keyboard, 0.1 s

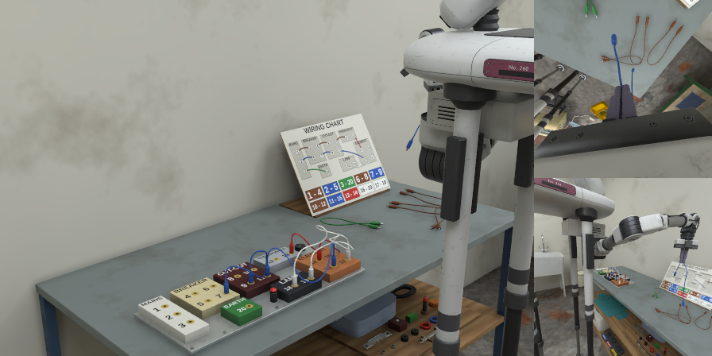R 512 420 1994, 8 100 -1, 10 0 100, 2. Base. Camera 772, -1 30 95, 100 2 0

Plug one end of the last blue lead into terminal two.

> a1 r2 w1 x2
